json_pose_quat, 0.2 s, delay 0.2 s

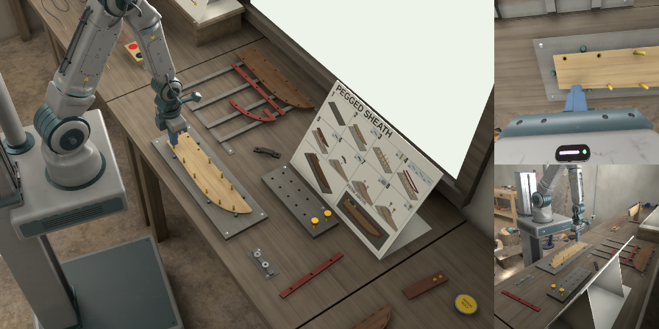R 356 88 853, -1 0 -100, 23 -97 -1, 0. Base. Camera 128 -1191 2190, 23 62 -75, 94 -35 -1
{"arm": {"position": [0.356, 0.088, 0.853], "rotation": [0.003, -0.993, -0.116, 0.003], "gripper": 0.000}, "base": [0.000, 0.000, 0.000]}

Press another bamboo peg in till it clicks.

{"arm": {"position": [0.396, 0.043, 0.863], "rotation": [0.002, -0.993, -0.116, 0.004]}}
